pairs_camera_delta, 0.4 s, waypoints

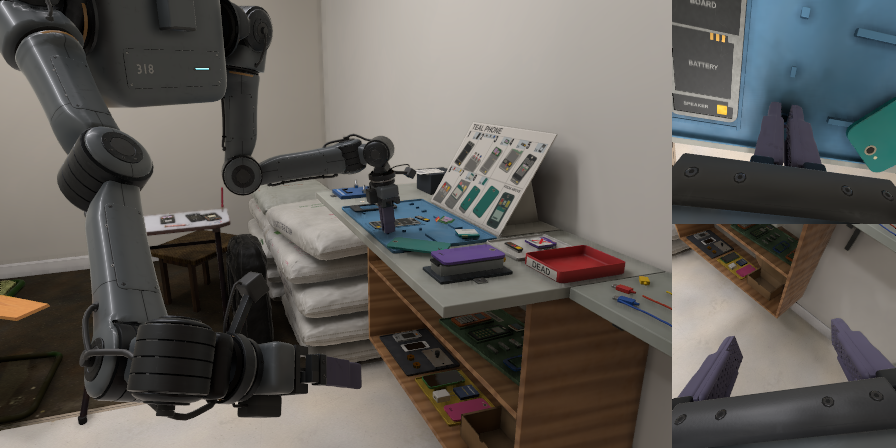R -22 190 602, 61 31 73, 79 -25 -55, 94. L 141 8 1325, 15 94 31, 27 27 -93, 9. Base. Camera 412, -3 -96 -28

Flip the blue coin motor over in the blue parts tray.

R: position x=-1 y=+0 z=+0 | L: position x=-5 y=-6 z=-3 rotation rx=+4.4 ry=+4.4 rz=-16.0 grip=-2 | base forward=+0 left=+0 turn_left=+0.0
